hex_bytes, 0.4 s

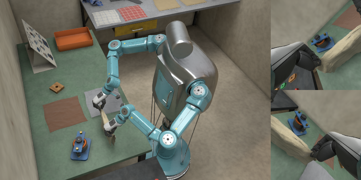R -189 1353 1082, 0 100 0, -92 0 -39, 0, tips 15 35 124, 21 47 125, 4 45 123. L -105 1353 889, 0 100 0, 92 0 39, 0, tips 15 -40 123, 21 -45 124, 4 -47 125. Base. Camera 1512, 2 73 68, 100 -3 0

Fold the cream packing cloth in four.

80191E7A38037FF7F1FFF8008008008008008008008008007FA6E67A2800800800FFF800800800800800800800800800800800800
